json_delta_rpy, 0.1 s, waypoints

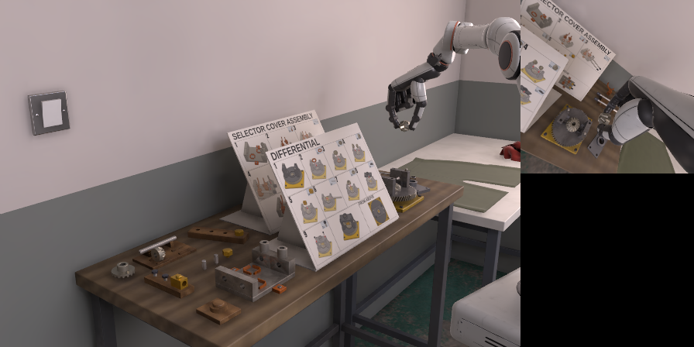R 728 -338 1104, -1 0 -100, 97 24 0, 14, tips 21 43 177, 22 92 178, 10 64 89, -15 60 80, -31 60 72. Base. Camera -336 1007 1457, 77 -57 -29, -60 -80 -2

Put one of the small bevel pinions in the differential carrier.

{"arm": {"position": {"x": 6.0, "y": -3.2, "z": -64.6}, "grip": 0.00, "thumb": {"thumb_x": 1.2, "thumb_y": 14.7, "thumb_z": -3.9}, "index": {"index_x": 1.9, "index_y": -12.9, "index_z": -3.5}, "middle": {"middle_x": 0.0, "middle_y": 0.0, "middle_z": -0.1}, "ring": {"ring_x": -0.3, "ring_y": 0.5, "ring_z": -0.2}, "little": {"little_x": 0.7, "little_y": -0.1, "little_z": -0.1}}}
